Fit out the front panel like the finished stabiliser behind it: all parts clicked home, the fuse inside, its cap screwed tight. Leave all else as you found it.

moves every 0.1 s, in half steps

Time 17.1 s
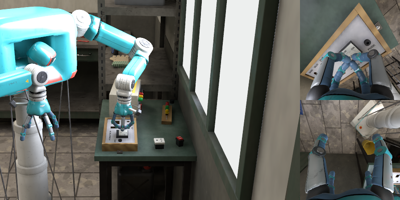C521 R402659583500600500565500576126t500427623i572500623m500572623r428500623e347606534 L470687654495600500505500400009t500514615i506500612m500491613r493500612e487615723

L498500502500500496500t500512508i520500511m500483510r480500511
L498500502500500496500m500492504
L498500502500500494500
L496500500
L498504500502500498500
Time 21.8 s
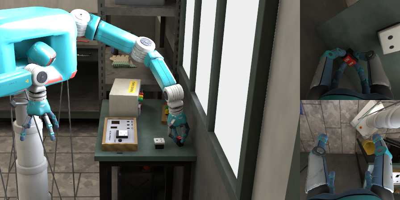C521 R402659583500600500565500576126t500427623i572500623m500572623r428500623e347606534 L533695649517598501410516459023t500518622i522500623m500482622r479500623e490610705

L498494500t500481488i469500480m500527482r531500479
L490474502500498500500i470500481m500524485r530500481
L480454506500494500500t500483490i471500482
L454448515498482502500
L426454523498468502500t500484491
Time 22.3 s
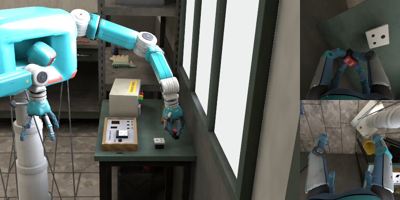C521 R402659583500600500565500576126t500427623i572500623m500572623r428500623e347606534 L528687650517599501413515453020t500517621i521500622m500483621r480500623e492605711

L412462529498460502500
L408470531498458504500
L406478531500456504500
L404484531500456502500
L406488531500454502500
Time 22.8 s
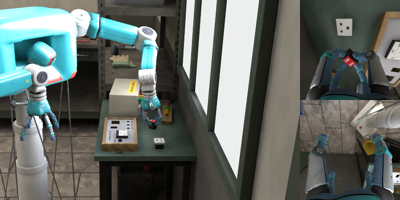C521 R402659583500600500565500576126t500427623i572500623m500572623r428500623e347606534 L500680660513599507441513421020t500517621i521500622m500483621r480500623e492601723

L404490533500454502500
L406492533502454500500
L406496531502454500500
L406500531502454500500e492518508
L406502533502456500500
